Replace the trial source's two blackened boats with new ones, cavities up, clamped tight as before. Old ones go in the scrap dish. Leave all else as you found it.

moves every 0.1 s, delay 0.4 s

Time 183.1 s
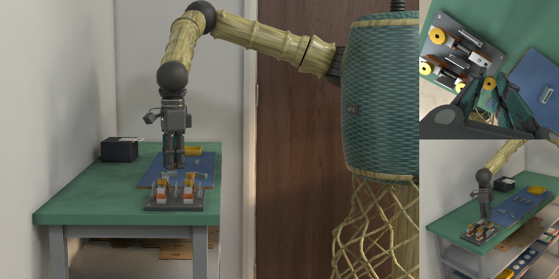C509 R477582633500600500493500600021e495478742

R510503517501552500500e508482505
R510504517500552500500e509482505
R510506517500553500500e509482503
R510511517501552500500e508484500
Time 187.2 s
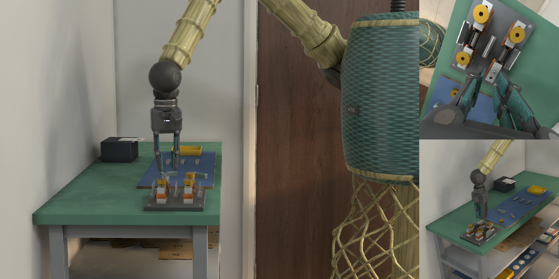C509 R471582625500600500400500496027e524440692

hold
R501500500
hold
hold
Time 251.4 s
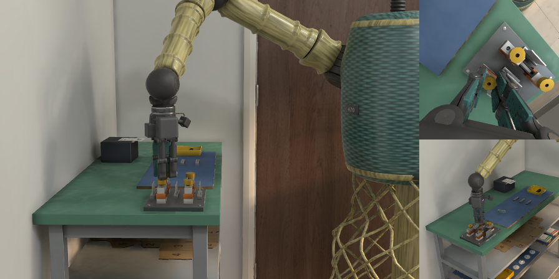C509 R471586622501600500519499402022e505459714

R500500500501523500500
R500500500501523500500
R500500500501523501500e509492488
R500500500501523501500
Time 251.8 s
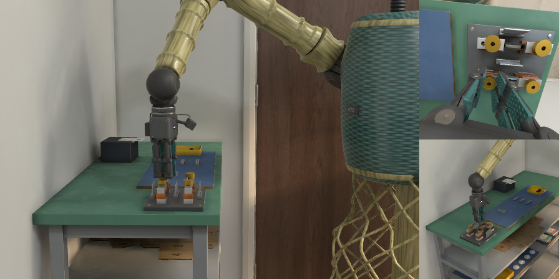C509 R470586622500600500467500405021e509453708

R500500500500523500500
R500500500500523500500
R500500500501523500500
R500500500501523500500e509493487
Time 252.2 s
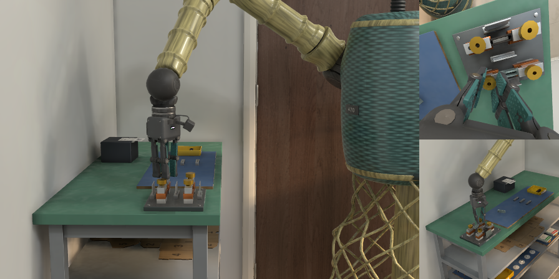C509 R471586622500600500437500422021e513450703

R500500500501523500500
R500500500501523500500
R500500500501524500500e510495487
R500500500501524500500
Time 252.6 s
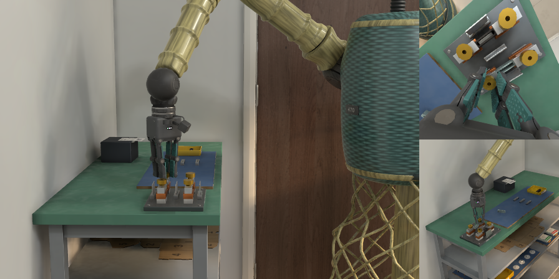C509 R470586622500600500414500449021e517447698

R500500500501523500500
R500500500501523500500
R500500500501523500500e509495487
R500500500500523500500
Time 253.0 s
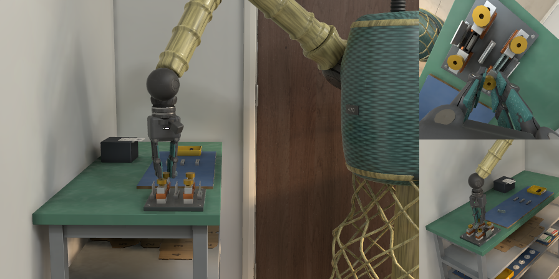C509 R470586622500600500402500481021e521445693

R500500500500522500500e514495482
R500499500501516501500
R500499500501511501504e512497484
R500499500500509500500
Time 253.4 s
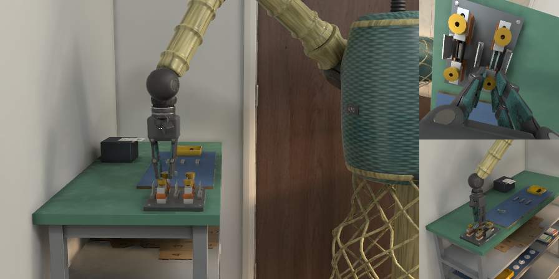C509 R470586622500600500401501516021e524443687

R500499500500508500500
R500500500500508500500e507498491
R500500500500508500500
R500500500500497500500e497501504
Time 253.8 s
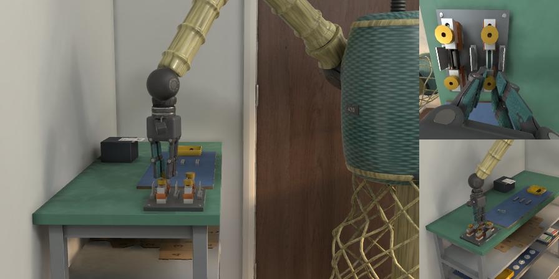C509 R470586622500600500406500534021e529441681

Re495501507
hold
hold
hold
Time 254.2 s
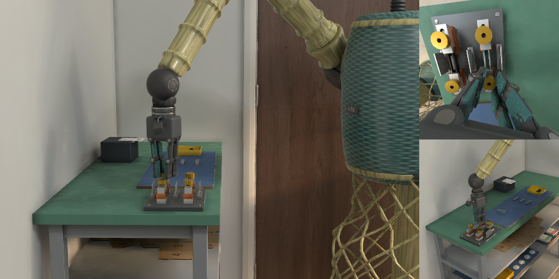C509 R470586622500600500408500539021e530441679

R501500500500503500500
R500500500500507500500e508499490
hold
hold
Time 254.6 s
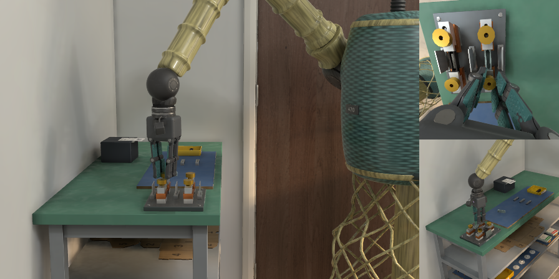C509 R470586622500600500407500537021e529441680

hold
R500500500500507501500
R500500500500512501500
R500500499501514500500
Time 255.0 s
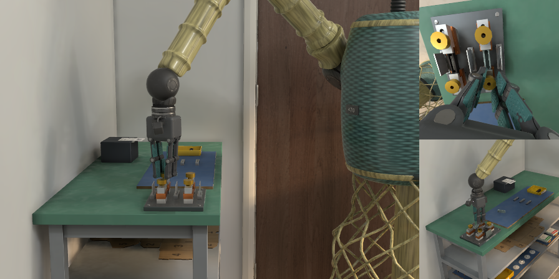C509 R470586622500600500409500542021e531441678

R500500499501513500500
R500500500500508500500e507499491
hold
hold
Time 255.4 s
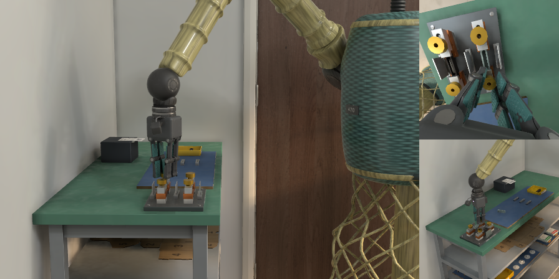C509 R470586622500600500415500553021e533441675

hold
hold
R500500499500501500512
hold
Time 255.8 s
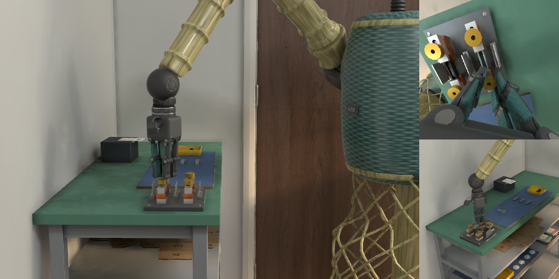C509 R470586622500600500419500559021e535440673

R501500500
hold
R501499500500497500500
R500499500500481500500
R500500500500463500500e483502522
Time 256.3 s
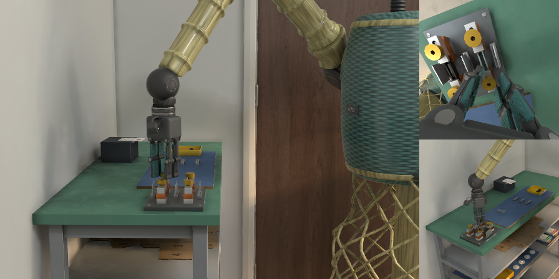C509 R470586622500600500419500559033e535440673

R499500501500455500500
R500500500500453500500
R501499499499453500500e479506528
R501499499499457499481
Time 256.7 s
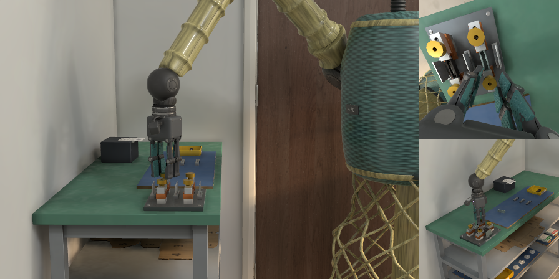C509 R471586622500600500410500543033e532441677

R499500501500473500500
hold
R501500499500499500500
hold
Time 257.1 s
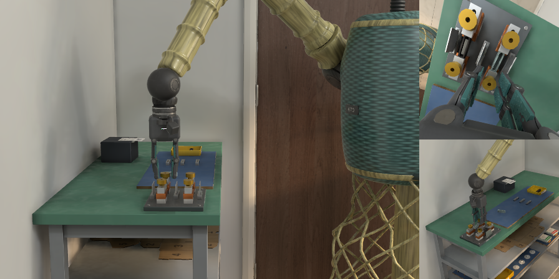C509 R471586622500600500403500475033e523443688

hold
R500500500500507500504
R500500500500514500500
R500500500500517500500e505498493
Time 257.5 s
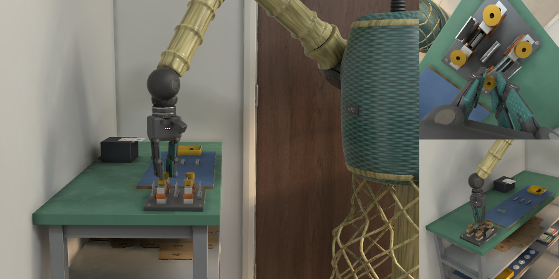C509 R470586622500600500408500460021e523443690

R501500499500516500500
R500500500500511500500
hold
hold
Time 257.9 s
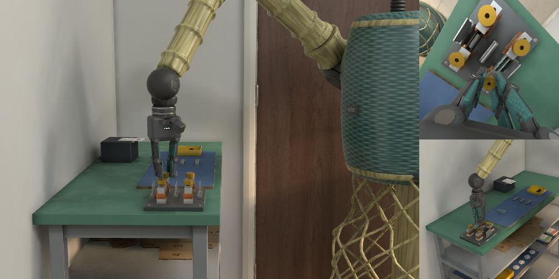C509 R471586622500600500404500471021e524443687

R500500500500501500512
hold
hold
hold
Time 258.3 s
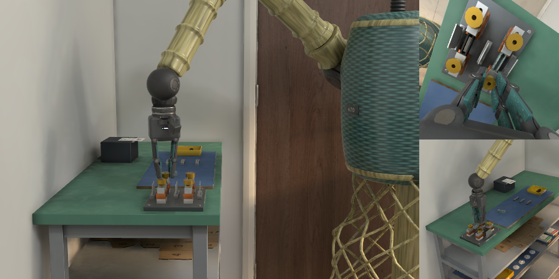C509 R470586622500600500401500483021e525442686

R501499500500496500500
R501493500500477500500
R500487499500456500500e484502529
R500486499500446500500e479506536
